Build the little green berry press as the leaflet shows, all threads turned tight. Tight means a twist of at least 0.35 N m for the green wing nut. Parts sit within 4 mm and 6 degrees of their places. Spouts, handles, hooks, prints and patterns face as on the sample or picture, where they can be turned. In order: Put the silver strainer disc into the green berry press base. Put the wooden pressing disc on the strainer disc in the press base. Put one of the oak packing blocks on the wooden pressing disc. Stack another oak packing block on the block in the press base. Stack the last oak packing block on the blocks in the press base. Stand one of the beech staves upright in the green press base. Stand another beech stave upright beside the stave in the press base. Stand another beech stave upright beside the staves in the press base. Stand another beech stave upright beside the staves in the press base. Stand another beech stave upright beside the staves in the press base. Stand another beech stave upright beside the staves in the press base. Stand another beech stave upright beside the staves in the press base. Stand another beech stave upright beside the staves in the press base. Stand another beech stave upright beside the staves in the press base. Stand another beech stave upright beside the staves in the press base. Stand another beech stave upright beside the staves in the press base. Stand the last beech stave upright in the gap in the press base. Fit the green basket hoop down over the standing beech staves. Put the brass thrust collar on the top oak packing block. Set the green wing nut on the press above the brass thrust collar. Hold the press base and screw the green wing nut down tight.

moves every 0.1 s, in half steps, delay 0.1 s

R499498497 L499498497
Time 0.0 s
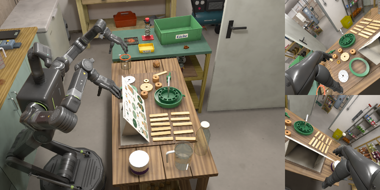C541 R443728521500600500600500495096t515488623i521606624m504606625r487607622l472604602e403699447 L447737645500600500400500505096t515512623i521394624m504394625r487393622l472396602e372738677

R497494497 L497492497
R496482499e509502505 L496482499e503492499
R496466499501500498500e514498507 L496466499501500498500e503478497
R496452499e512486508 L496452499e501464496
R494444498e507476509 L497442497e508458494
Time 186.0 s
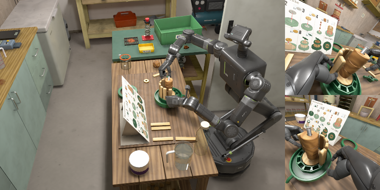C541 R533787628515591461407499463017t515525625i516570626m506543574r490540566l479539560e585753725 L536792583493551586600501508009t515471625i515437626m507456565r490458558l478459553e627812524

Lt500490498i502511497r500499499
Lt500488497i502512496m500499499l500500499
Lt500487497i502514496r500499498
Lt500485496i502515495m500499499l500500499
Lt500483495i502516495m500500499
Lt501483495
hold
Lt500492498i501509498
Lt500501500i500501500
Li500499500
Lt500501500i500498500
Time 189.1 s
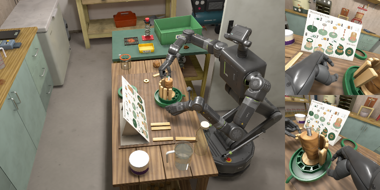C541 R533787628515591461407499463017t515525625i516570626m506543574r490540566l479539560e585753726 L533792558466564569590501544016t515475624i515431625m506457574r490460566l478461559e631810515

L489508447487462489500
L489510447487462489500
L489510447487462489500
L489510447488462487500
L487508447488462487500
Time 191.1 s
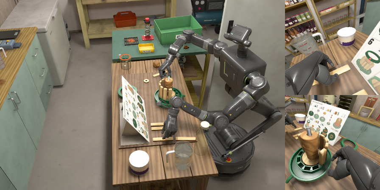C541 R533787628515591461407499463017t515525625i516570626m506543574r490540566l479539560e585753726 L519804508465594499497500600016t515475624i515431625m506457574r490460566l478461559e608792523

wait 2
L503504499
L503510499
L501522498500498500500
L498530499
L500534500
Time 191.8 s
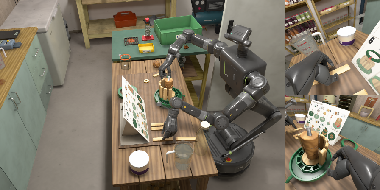C541 R533787628515591461407499463017t515525625i516570626m506543574r490540566l479539560e585753726 L519807508465594499497500600016t515475624i515431625m506457574r490460566l478461559e608793524

L502528501
L503520499
L501510498
hold
hold
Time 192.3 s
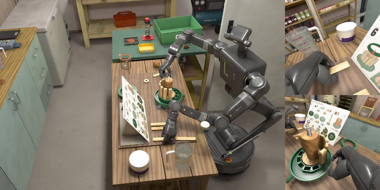C541 R533787628515591461407499463017t515525625i516570626m506543574r490540566l479539560e585753726 L519812508465593499497500600016t515475624i515431625m506457574r490460566l478461559e609795525

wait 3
Lt500496500i500504500
hold
Lt500496500
Lt500496500i500504500
Lt500496500i500504500
Lt500499500i500501500
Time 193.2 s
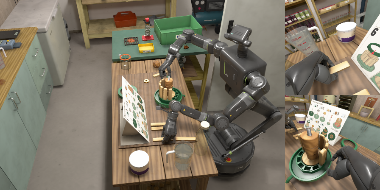C541 R533787628515591461407499463017t515525625i516570626m506543574r490540566l479539560e585753726 L519812508465593499497500600010t515471625i515435626m506457574r490460566l478461559e609795525

L503500499t500494498i501505498m500500499r500500499l501500499
Lt501489497i502511497m500500497r500500497l501500497
Lt501486496i502513496
Lm500500497r500500497
L503494499t501485496i502513496m500500497r500500497l501500498
L503488499m500500497l501499498
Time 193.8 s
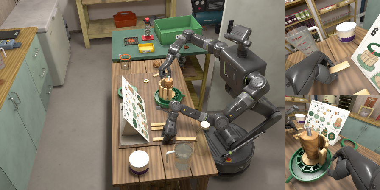C541 R533787628515591461407499463017t515525625i516570626m506543574r490540566l479539560e585753726 L519812508464593499497500600009t516470624i516437625m506457571r490460563l479461557e609795525

L502476501500504500500t501486496m500500497r500500497l500499498
L503468503501508498500i501513496m500500497r500500497l500500498
L506466508500516494500
L508472513500526489500m500500497r500499497l500499498
L508478518498534487500e502488482
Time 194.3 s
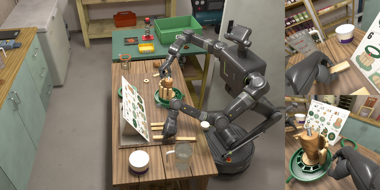C541 R533787628515591461407499463017t515525625i516570626m506543574r490540566l479539560e585753726 L519808509466594501502500600008t515470624i515436625m506456567r490460559l479460553e609793524

L508482520496536486500e503488480
L508482520496538486500m500499498r500499499l500499499
L509484522497538484500
L507484522496538486500
L506484524495538485500m500499499r499499499
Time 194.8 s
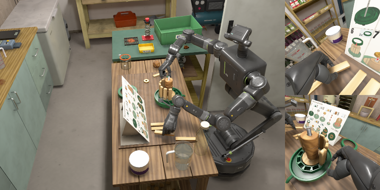C541 R533787628515591461407499463017t515525625i516570626m506543574r490540566l479539560e585753726 L521803515480598506532500595009t515470624i515436625m506456563r490459557l478459551e609791520

L508484524494538487500
L508484524492538487500
L509488522491538488500
L509488522491538488500
L511488523491538488500
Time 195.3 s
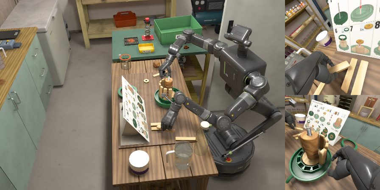C541 R533787628515591461407499463017t515525625i516570626m506543574r490540566l479539560e585753726 L523800521494600504564501577009t515470624i515436625m506455562r490458556l478458551e609789517

L510488525489538490500
L510488525489538490500
L510488527488538492500
L510490525488538492500
L510490525487538493500
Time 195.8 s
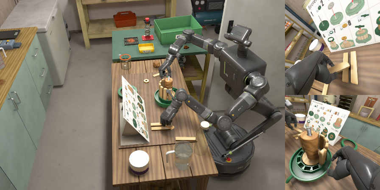C541 R533787628515591461407499463017t515525625i516570626m506543574r490540566l479539560e585753726 L526798527503600494586500552009t515470624i515436625m506455562r490458556l478458551e609787515

L510488525486538493500
L511488527485538495500e502488488
L512490526487538495500
L513490524486538497500
L512490526486538497500
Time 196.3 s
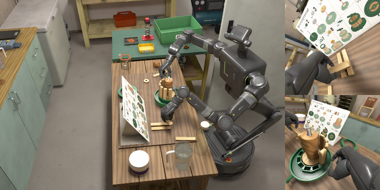C541 R533787628515591461407499463017t515525625i516570626m506543574r490540566l479539560e585753726 L528796533504598482597500524009t515470624i515436625m506455562r490458556l478458551e610785513

L511490527485538499500
L512490526485538499500
L515492524485538501500
L515490524485538501500
L515492524486536504500
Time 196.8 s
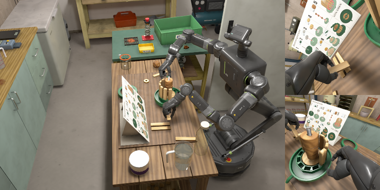C541 R533787628515591461407499463017t515525625i516570626m506543574r490540566l479539560e585753726 L530794539497595468600500491009t515470624i515436625m506455562r490458556l478458551e611784511

L515490524486538504500
L517492525485538505500
L515490522485538505500
L515492524487538506500
L513494517490530505500
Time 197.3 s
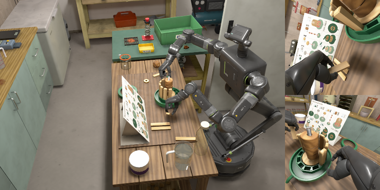C541 R533787628515591461407499463017t515525625i516570626m506543574r490540566l479539560e585753726 L533792545480589459590500457009t515470624i515436625m506455562r490458556l478458551e614784507

L509496510
hold
hold
hold
hold
L508494507494516504500
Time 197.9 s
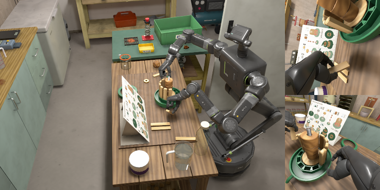C541 R533787628515591461407499463017t515525625i516570626m506543574r490540566l479539560e585753726 L534791548475587458585500448009t515470624i515436625m506455562r490458556l478458551e615784506

L513492517491530507500
L518492521488538511500
L516492521490538511500
L516492521490538511500
L516492521490538511500
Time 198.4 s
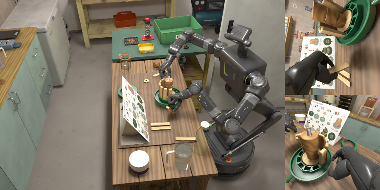C541 R533787628515591461407499463017t515525625i516570626m506543574r490540566l479539560e585753726 L536790551460582460571501430009t515470624i515436625m506455562r490458556l478458551e618785503

L516492521492538512500
L516492521491540514500
L517492519493538514500
L517492519493538513500
L515492518495538513500
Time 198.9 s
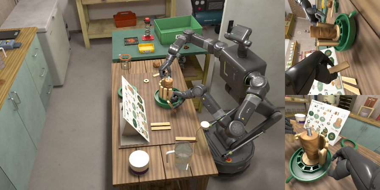C541 R533787628515591461407499463017t515525625i516570626m506543574r490540566l479539560e585753726 L539788558438573472541500409009t515470624i515436625m506455562r490458556l478458551e625785497

L515492518497538516500
L515492518497538516500
L515492518497538514500
L513492517499538515500
L514494515501538515500
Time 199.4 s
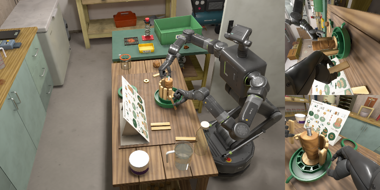C541 R533787628515591461407499463017t515525625i516570626m506543574r490540566l479539560e585753726 L541786563424564490513500401009t515470624i515436625m506455562r490458556l478458551e629784494

L514492515500538517500
L511492517500538517500
L511492517503538516500
L511494517504538514500
L512492515505538515500
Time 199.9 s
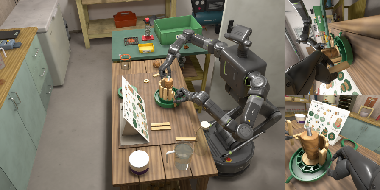C541 R533787628515591461407499463017t515525625i516570626m506543574r490540566l479539560e585753725 L544784568417553517480500402009t515470624i515436625m506455562r490458556l478458551e632785492

L511492517505540515500
L509492516505540515500
L508494518507538515500
L508492518507538515500
L508494518508538513500
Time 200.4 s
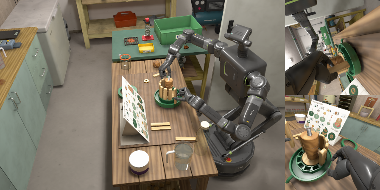C541 R533787628515591461407499463017t515525625i516570626m506543574r490540566l479539560e585753725 L546782574422542547449501414009t515470624i515436625m506455562r490458556l478458551e631789496

L508492518511538512500
L507494517511538512500
L504494518509536510500
L501498522509532510500
L496504524506520506500e472500526
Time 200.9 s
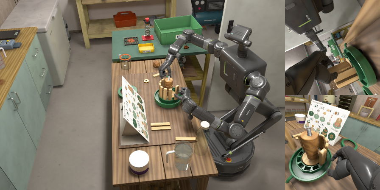C541 R533787628515591461407499463017t515525625i516570626m506543574r490540566l479539560e585753725 L548781579438529573424501435009t515470624i515436625m506455562r490458556l478458551e624793503

L491510526503512503500e476500521
L490510522e481498517
L493508514500502500500
L496502505
hold
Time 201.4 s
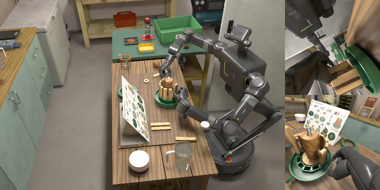C541 R533787628515591461407499463017t515525625i516570626m506543574r490540566l479539560e585753726 L546783585445525580418500443009t515470624i515436625m506455562r490458556l478458551e618793509

hold
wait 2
L503500499
L503502499
L503508499501500503500
L503510497
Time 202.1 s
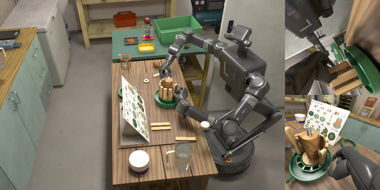C541 R533787628515591461407499463017t515525625i516570626m506543574r490540566l479539560e585753726 L546784585445525580418500443009t515470624i515436625m506455562r490458556l478458551e618793509

L503512497
L503510499
L503508499
hold
L503500499
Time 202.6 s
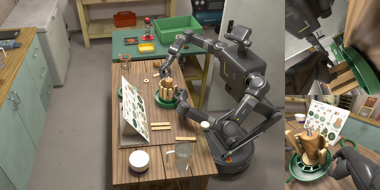C541 R533787628515591461407499463017t515525625i516570626m506543574r490540566l479539560e585753726 L546787585445524580418500443009t515470624i515436625m506455562r490458556l478458551e619795510

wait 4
L503500499498500499500
L502504501
L499510502494500498500
L499516502493500495500
L499516502493500495500
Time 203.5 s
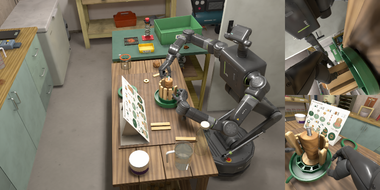C541 R533787628515591461407499463017t515525625i516570626m506543574r490540566l479539560e585753726 L546789586445527579418499443009t515470624i515436625m506455562r490458556l478458551e619794510

L499516502493500495500
L501512503495500496500
L501508503497500497500
L502504501498500499500
hold
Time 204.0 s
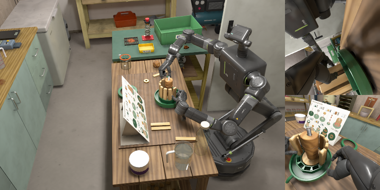C541 R533787628515591461407499463017t515525625i516570626m506543574r490540566l479539560e585753726 L545792586446532578418500443009t515470624i515436625m506455562r490458556l478458551e618794510

hold
hold
hold
hold
Lt500493498i501506498
Lt500501500i500501500
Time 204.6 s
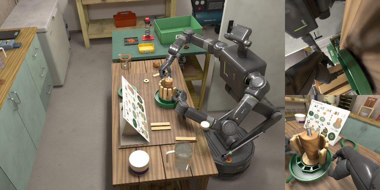C541 R533787628515591461407499463017t515525625i516570626m506543574r490540566l479539560e585753726 L545793586446533578418499443009t515470624i515436625m506455562r490458556l478458551e618794510

Li500499500
Lt500502500i500499500
Lt500503500i500498500
Lt500504500i500498500
Li500498500
